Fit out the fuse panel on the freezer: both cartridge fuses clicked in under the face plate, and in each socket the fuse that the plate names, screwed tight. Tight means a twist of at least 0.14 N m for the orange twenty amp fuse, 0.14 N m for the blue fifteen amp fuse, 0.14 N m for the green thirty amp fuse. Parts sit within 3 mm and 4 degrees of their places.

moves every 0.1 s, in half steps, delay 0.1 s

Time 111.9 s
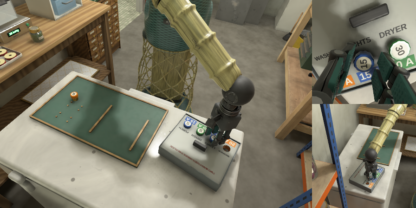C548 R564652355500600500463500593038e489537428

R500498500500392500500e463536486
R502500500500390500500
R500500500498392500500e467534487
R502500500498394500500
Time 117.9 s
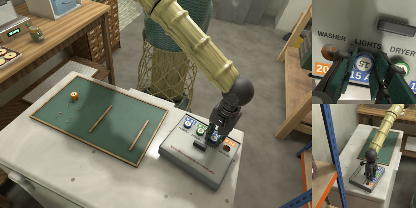C548 R564653355500600500429500571029e484542426

R500500500500560500500
R500500500500548500500e516486507
R500500502500542500500
R500500502500530500500
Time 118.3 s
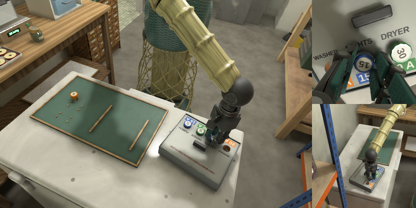C548 R564653355500600500470500595030e489538428

hold
hold
R500500502500502500510
R500500502500502502508
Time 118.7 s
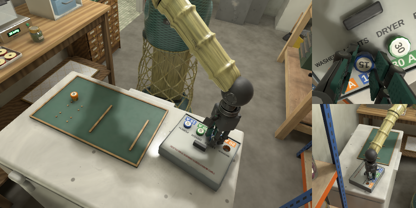C548 R564653355500600500482500598029e490536429

hold
hold
hold
hold
hold
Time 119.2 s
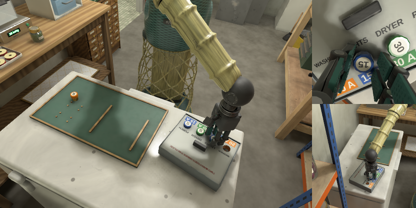C548 R564653355499600500483500598037e491536429

hold
hold
R502500500
hold
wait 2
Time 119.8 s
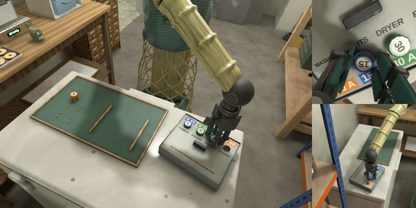C548 R565653355499600500483500598037e491536429

R496484502500498498500
R486468507500492500500e474482507
R455464524500476500500e442468512
R422472543500460500511e411458518
